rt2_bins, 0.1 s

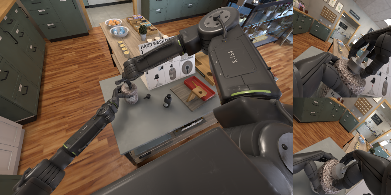R 557 -118 1005, -2 -1 -100, 100 6 -2, 48, tips 12 9 104, 20 69 106, 5 69 105, -8 34 53, -18 33 49. L 561 -108 957, 20 -94 -26, -98 -21 0, 81, tips 13 14 101, 18 -88 104, 3 -86 105, -11 -84 103, -23 -83 88. Base. Head -25 54. Camera 121 -32 1480, 53 -25 -81, -42 -91 0

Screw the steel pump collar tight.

0 127 128 128 127 128 163 105 128 128 128 128 128 128 128 128 128 128 128 129 128 128 128 128 128 128 128 128 128 22 128 128 128 128 128 128 128 128 128 128 128 128 128 128 128 128 128 128 128 128
